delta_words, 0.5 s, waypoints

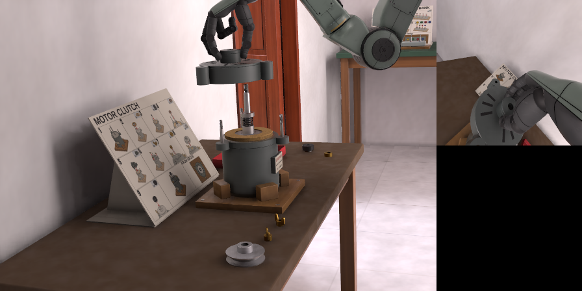R 19 149 1524, 0 100 -1, -100 0 8, 40, tips 19 26 149, 31 84 150, 8 86 150, -13 51 68. Camera 539, -2 24 97, 100 7 0

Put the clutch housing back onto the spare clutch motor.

R right 36 down 28 away 64 tipaway 0 close 15t503534490i498483496m499485495r500500500
